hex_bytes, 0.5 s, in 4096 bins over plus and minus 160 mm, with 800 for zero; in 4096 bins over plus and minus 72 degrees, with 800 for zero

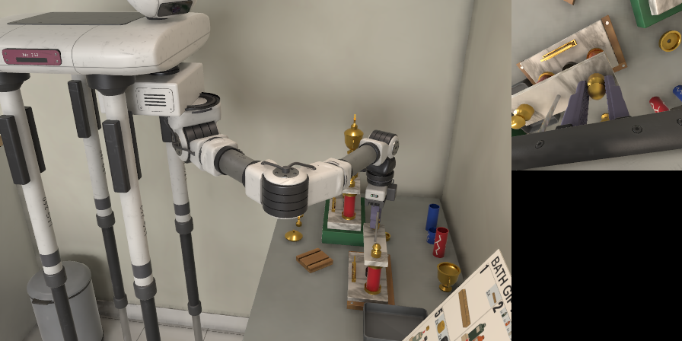R 304 699 1112, 0 100 0, 39 0 92, 22. Base. Camera 856, -1 44 90, 100 3 0

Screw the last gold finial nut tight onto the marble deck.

8017FB8087FD7F8E41FF7800800800
